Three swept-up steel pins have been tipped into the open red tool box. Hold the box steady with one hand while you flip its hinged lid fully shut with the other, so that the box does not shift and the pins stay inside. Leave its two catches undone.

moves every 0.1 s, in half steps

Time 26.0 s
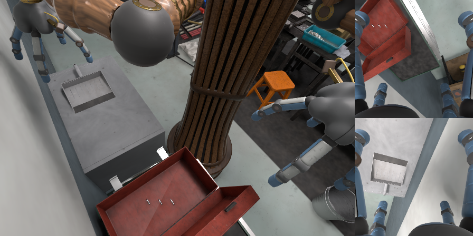C556 R403613388493599491401492488196t500390679i609500679m500609679r391500679e489549331 L575594299488599500571508570195t500610679i610500679m500390679r390500679e682554314

R502498502 L502498502t500499500i499500500m500501500r501500500
R506504499498500498500t500506500i494500500m500494500r506500500 L502502502498502500500t500494500i494500500m500506500r506500500
R515516492496502496500t500512500i489500500m500489500r511500500 L500508502494504497500t500488500i488500500m500512500r512500500
R524526483493502493500t500511500i489500500m500489500r511500500 L498514502488508497500t500489500i488500500m500512500r512500500
R531536475489502489500t500508500i489500500m500489500r511500500 L494520499484510496500t500492500i489500500m500511500r511500500
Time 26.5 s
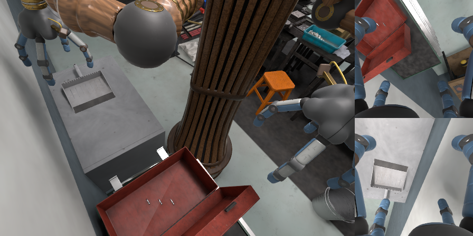C556 R407618384497599487401496490175t500403679i597500679m500597679r403500679e490549331 L574596298490599495574511567174t500597679i596500679m500404679r404500679e681553314

R538544470487504486500t500505500i489500500m500489500r511500500 L494526499483512494500t500495500i489500500m500511500r511500500
R544552465488504484500t500505500i489500500m500489500r511500500 L492528499481514494500t500495500i489500500m500511500r511500500
R549554463486504482500t500506500i489500500m500489500r511500500 L492530497479516493500t500494500i489500500m500511500r511500500
R551556464486504482500t500507500i489500500m500489500r511500500 L492532497477516493500t500492500i489500500m500511500r511500500
R549556463486504482500t500508500i489500500m500489500r511500500 L492532499477516493500t500492500i489500500m500511500r511500500
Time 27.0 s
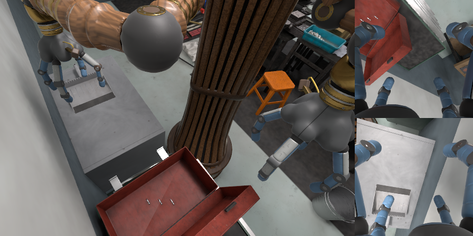C556 R420633373511596475401510494148t500413679i580500679m500580679r420500679e493551330 L572605296494597476583518552146t500587679i579500679m500421679r421500679e679553313

R549556463486504482500t500508500i489500500m500489500r511500500 L492532499477516493500t500491500i489500500m500511500r511500500
R548556465484504482500t500509500i489500500m500489500r511500500e498488502 L490532499477514493500t500491500i495500500m500505500r505500500
R548558465484506482500t500509500i495500500m500495500r505500500e491472505 L490532499479514493500t500491500i495500500m500505500r505500500
R549556463486506482500t500509500i496500500m500496500r504500500e494488503 L492532499479516491500t500491500
R549556463486504484500t500509500e496512500 L492532499477516491500t500501500i494500500m500506500r506500500
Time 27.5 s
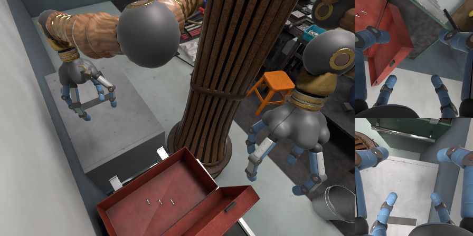C556 R433650361526588461404526496122t500427679i569500679m500569679r431500679e492549331 L569615294496590457592520535123t500572679i570500679m500430679r430500679e675552311

R549556461486504484500t500500499i494500499m500494499r506500499e496522498 L492534497477516493500t500493499i484500498m500516498r516500498
R549556461486504482500t500507499i484500498m500484498r516500498e490524499 L494534497477516493500t500499500i499500500m500501500r501500500
R549556461486504482500t500502500i498500500m500498500r502500500e492528497 L494534497477516493500t500491499i495500499m500505499r505500499
R549556461486504484500t500503500i505500500m500505500r495500500 L494532497479516493500t500499500i509500501m500491501r491500501
R547556461484504484500m500508501 L494532497479516493500t500501500
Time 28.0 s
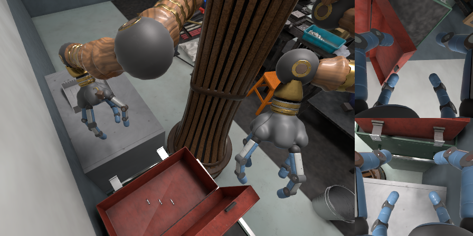C556 R447666349537577448409541495113t500432679i564500679m500564679r436500679e489556330 L566624292494579439597519516114t500568679i566500679m500434679r434500679e671553309

R547556459484506482500 L496534498477516493500
R545556459486506482500m500502500 L498534498479516493500t500501500m500498500r498500500e487514494
R541554458486504484500 L498532498479516493500e487516494
R537546462489502489500 L500530496481512494500e489514493
R532538467495502495500 L502526496487510494500e488514497
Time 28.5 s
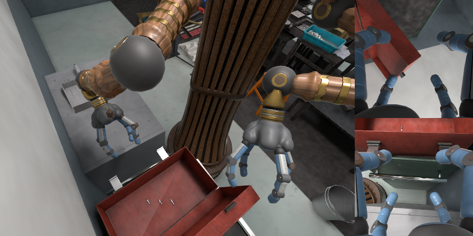C556 R458680336545564438415553493115t500433679i567500678m500567679r433500678e485565330 L565633289489566426599514498119t500570679i570500679m500431679r430500679e666555308

R525528473 L502524496492506497500
R520520482 L504524496
R511510489 L504516498
R504504496 L502506502
R502500502
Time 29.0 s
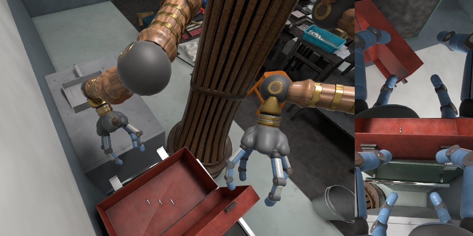C556 R462684332545564438415553493115t500433679i567500678m500567679r433500678e488567330 L566637288488564424599514496119t500570679i570500679m500431679r430500679e665558307

hold
hold
hold
hold
R502496504 L504498502
hold
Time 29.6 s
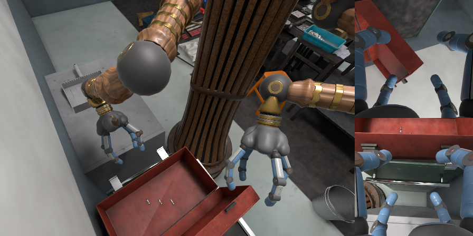C556 R462684333545564438415553493115t500433679i567500678m500567679r433500678e488567330 L566637288488564424599514496119t500570679i570500679m500431679r430500679e666558307

hold
R502500500
R507506493 L502510500
R514514484 L503522494
R519520476 L505534491498502500500
R522526470e523514493 L507542489e502528500
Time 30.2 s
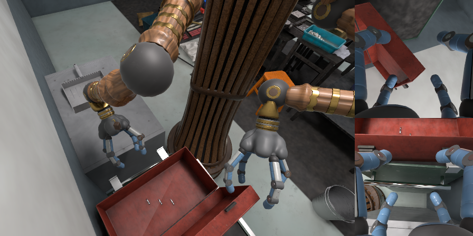C556 R464687329545564438415553493115t500433679i567500678m500567679r433500678e490568329 L566642287488564424599513496119t500570679i570500679m500431679r430500679e666560307

R526528467e529518491 L506544487e506530499
R526530467500500500500 L506544487500500498500e502530498
R523526473 L507540489
R519522478 L505534493
R514516485 L502524496
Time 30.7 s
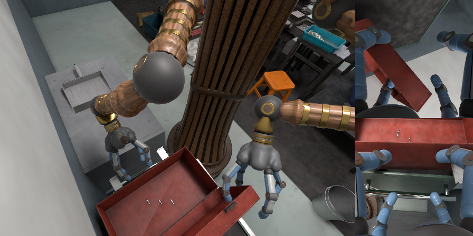C556 R470695320546564438416553493115t500433679i567500678m500567679r433500678e496572328 L567654283489564424599512496119t500570679i570500679m500431679r430500679e666567307

R509510491 L502514500
R504502496 L502506500
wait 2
Ri501500501
hold
Rt500499501
R502500500i501499501
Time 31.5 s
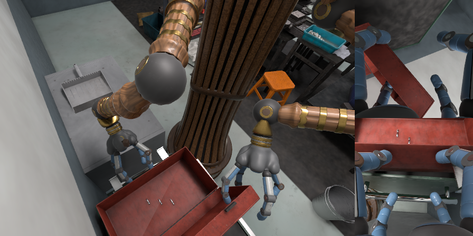C556 R471696319545564438415553493115t500433679i566500679m500567679r433500678e497572328 L567656282489564424599512496119t500570679i570500679m500431679r430500679e666569307

L502498502
Ri502499500
hold
Rt500499500
L500498504t500497500i497500500m500503500r503500500
L495492511500502498500i496500499m500504499r504500499
Ri503499500 L489484523499506494500t500492499i489500498m500511498r511500498
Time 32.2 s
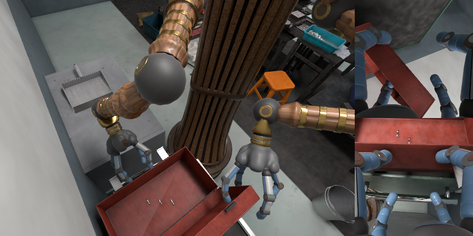C556 R471697319546564438416553493115t500433679i566500679m500567679r433500678e496572328 L567656283488564424599512495115t500567679i568500679m500433679r433500679e665568306

L482478532499508492500t500497500i497500500m500502500r502500500e459464491
R502498502t500498500 L475476541499508490500t500495500i493500500m500507500r507500500e437450489
L468476551497508490500t500500501i501500501m500499501r500499501e429460488
L461476560497510488500t500498500i498500500m500502500r500498500e423470489
L454480567498512484500i499500500r502497500e392452493
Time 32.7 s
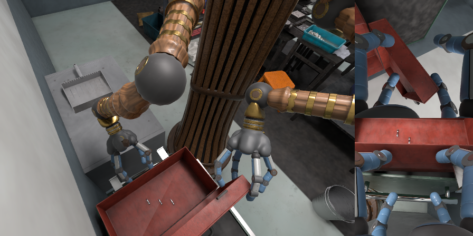C556 R471697319545564438416553493115t500433679i567500679m500567679r433500678e497572328 L560649294488564424599503487104t500562679i561500679m500439679r435503679e649558304

R502500500 L449482573496514479500t500494499i492500499m500508499r510497499e377456498
L445488578495514475500t500488497i482500496m500518496r521497496e377484500
R502498502 L447500578495514475500t500487498i481500496m500520496r521498496e377506506
R502498500 L451518575495516475500t500503501i506500501m500494501r498499501e384520509
L457534572495516475500i513500503m500487503e383528517
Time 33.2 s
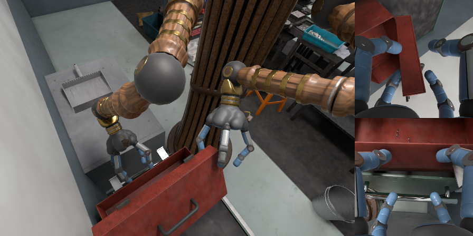C556 R471697319545564438416553493116t500432679i568500679m500567679r433500678e497572328 L547647313490563423595484475074t500550676i544500675m500456675r453500676e616554305

Rt500501500 L462550564495516475500t500510502i515500503m500484503r487500503e372502529
R506498501 L468560553497518475500t500502501i505500501m498495501r496500501e370476543
L473562539499518476500t500505500i506500500m498494500r494500500e399496541
L481560526499516478500m498495500e434522527
L490544515500516480500m497496500
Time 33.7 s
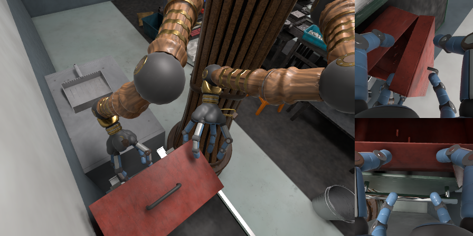C556 R471697319545564438416553493115t500433679i568500679m500567679r433500678e497572328 L536665327493560421581458460109t500562679i562500679m502434679r438500679e584557315

R506498499 L497520510500516482500m497500500
R506498497i501500501 L499504506502512486500m497503500
R504498498i501499501 L502500504501510488500m498505500
L502498504501510490500m498507500
L504498504501508490500m498508500
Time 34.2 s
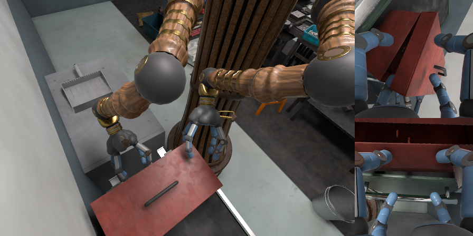C556 R471697319545564438415553493115t500433679i567500679m500567679r433500678e497572328 L535668328492561421569446452113t500563679i564500679m499431679r436500679e579555318

L507504505m499509499
L511508507502502500500
L513508508m500509499
Ri502499500 L513506508m500509500
hold
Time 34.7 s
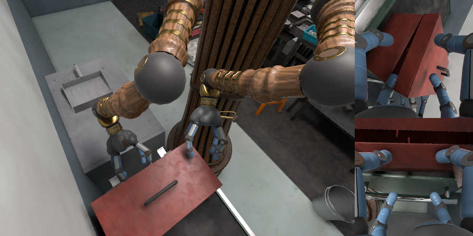C556 R471697319545564438415553493115t500433679i567500679m500567679r433500678e497572328 L537671329492561421566444450109t500563679i564500679m500434679r436500679e578557318

L505500505m499508499
L505500505
Rt500499500 L505500505m498508499
R506498499 L504500502m495507499
L504500502
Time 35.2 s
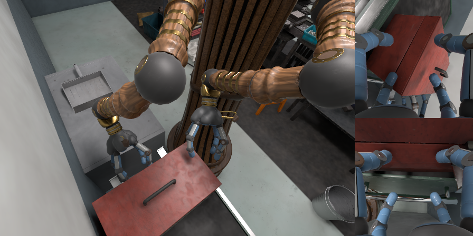C556 R471697319545564438415553493114t500434679i567501679m500567679r433500678e497572328 L537672330492562422566444449107t500563679i564500679m505437679r436500679e578557318

R504500500i503498500 Lm493506499
L504500504m492506499
L505500505m491506499
R504498498 L505502505
Rt500498500 L505502505
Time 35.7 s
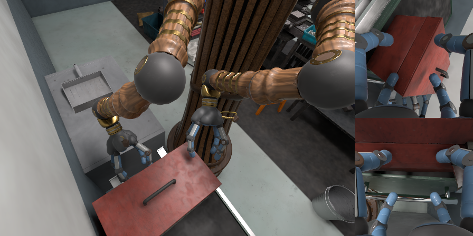C556 R471697319545564438416553493115t500433679i567500679m500567679r433500678e497572328 L538673330492562422566444450107t500563679i564500679m501437679r436500679e578558318

L505502505m493505498
R504498500 L507500507500500502500
L511498509
Lm496505499
Ri503499501 Lm499503499
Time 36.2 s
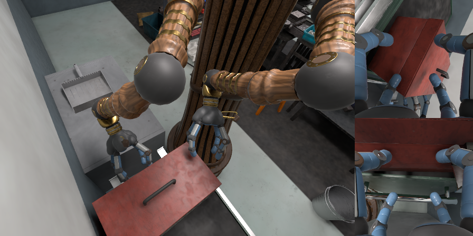C556 R471697319545564438415553493115t500433679i567500679m500567679r433500678e497572328 L539673331492561421566444450103t500563679i564500679m495441678r436500679e577559318

Lm504497501
Lm505495501
R504498498
Le506506497
hold
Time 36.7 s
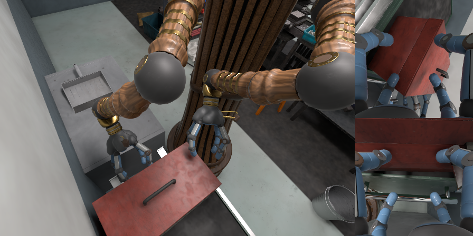C556 R471697319545564438415553493116t500432679i567500679m500567679r433500678e497572328 L539673332492561422566444450107t500563679i564500679m499437679r436500679e578560318

Rt500500501
R499494506 L509496509t500506500i506500500m501494500r495500500
R490488519 L517488524t500512500i511500500m501488500r489500500
R478478534i501499500 L527478541t500512500i513500500m500487500r487500500
R468468547t500501499i498501499 L534468556t500508500r491500500e474478517
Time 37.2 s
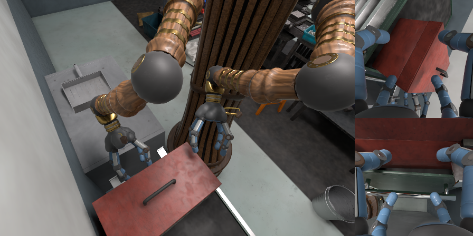C556 R469694322545564438415553493116t500432680i570499679m500567679r433500678e494571328 L543671336492562422566445449128t500574679i573500679m500427679r427500679e577560319

R465456556t500495499i504501499m500506500r494500500 L535456566e460466530
R461446560t500492499i507501499m500508500r491500500 L534446570e453454539
R463442554t500493500i506500500 L533444566e452446545
R471446543 L526446557
R480454530 L519456544
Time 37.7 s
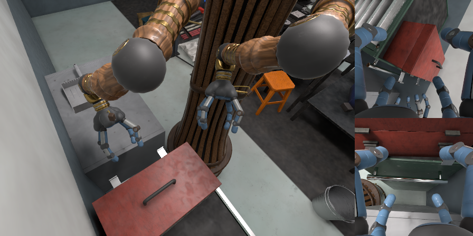C556 R458680337545564438415553493130t500425679i575500679m500575679r425500678e486566330 L551657354491562422566445449135t500577679i577500679m500423679r423500679e565549329

R490466521 L515466530e488480517
R495478511 L510480519e486474518
R497490506 L505492511
hold
hold
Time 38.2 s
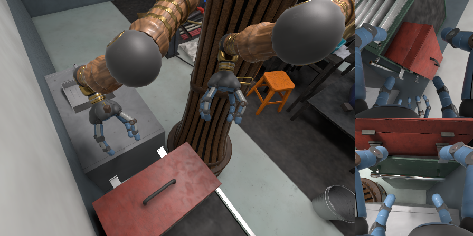C556 R456676339545564438415553493131t500425679i575500679m500575679r424500678e484563331 L553652358492562422566445449135t500577679i577500679m500423679r423500679e561545333

R504498500 L504498502
hold
hold
R506496503
R506496501 L504500502
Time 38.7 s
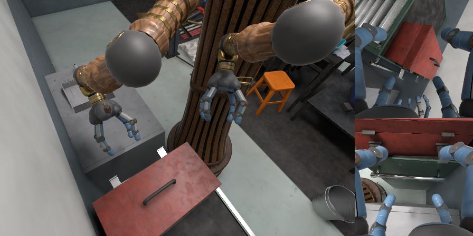C556 R456675339545564438415553493131t500425679i575500679m500575679r424500678e484563331 L553652358492562422566444450135t500577679i577500679m500423679r423500679e561545333

R504498500
L504498502
hold
hold
hold
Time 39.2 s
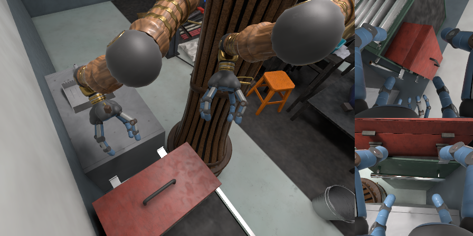C556 R456675339545564438415553493131t500425679i575500679m500575679r424500678e484563331 L553652358492562422566444450135t500577679i577500679m500423679r423500679e561545333

hold
hold
hold
hold
hold
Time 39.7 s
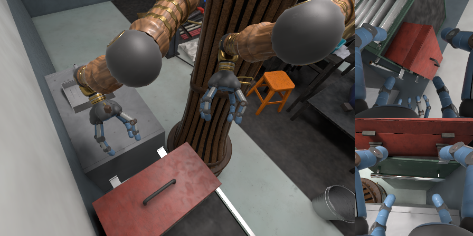C556 R456675339545564438415553493131t500425679i575500679m500575679r424500678e484563331 L553652358492562422566444450135t500577679i577500679m500423679r423500679e561545333

done
